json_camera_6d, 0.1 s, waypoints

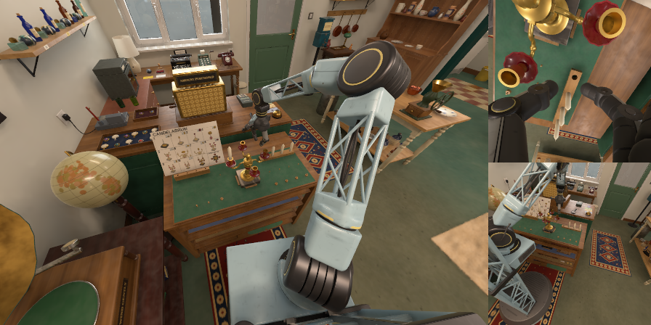R 89 -135 990, -1 66 75, -55 -63 55, 32, tips 0 -29 176, 30 125 157, 0 27 178, -30 124 157. Base. Head -8 49. Camera 909, 0 -66 -75
{"arm": {"position": [0.089, -0.135, 0.990], "rotation": [-0.837, 0.406, -0.368, -0.548, -0.628, 0.553], "gripper": 0.032, "thumb": [0.000, -0.029, 0.176], "index": [0.030, 0.125, 0.157], "middle": [0.000, 0.027, 0.178], "ring": [-0.030, 0.124, 0.157]}, "base": [0.000, 0.000, 0.000], "head": [-0.140, 0.854]}

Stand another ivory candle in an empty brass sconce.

{"arm": {"position": [0.159, -0.133, 1.068], "rotation": [-0.836, 0.411, -0.363, -0.549, -0.631, 0.549], "gripper": 0.033, "thumb": [0.000, -0.030, 0.176], "index": [0.030, 0.125, 0.157], "middle": [0.000, 0.027, 0.178], "ring": [-0.030, 0.124, 0.157]}, "base": [0.000, 0.000, 0.000], "head": [-0.142, 0.854]}
